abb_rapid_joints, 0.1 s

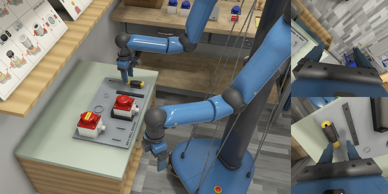R joints 22 7 96 2 -105 32, 439 -355 81, -4 5 -100, 81 58 0, 45. L joints -5 22 81 0 -104 5, 568 172 123, 0 0 -100, 0 100 0, 94. Torso joints 845. Base. Camera 868 694 1025, -33 -64 -69, -89 46 -1
T_ROB_R: MoveAbsJ [22.3,6.7,95.5,1.9,-105.4,32.4], vmax, fine, tool0;
T_ROB_R: g_MoveTo 44.8;
T_ROB_L: MoveAbsJ [-5.1,22.4,81.2,-0.1,-103.6,5.1], vmax, fine, tool0;
T_ROB_L: g_MoveTo 94.0;
Set_torso [845.0];
Set_base [0.0,0.0,0.0];

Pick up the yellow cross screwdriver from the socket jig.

T_ROB_R: MoveAbsJ [23.8,7.0,94.3,1.3,-104.9,22.7], vmax, fine, tool0;
Set_base [-0.1,0.1,0.0];
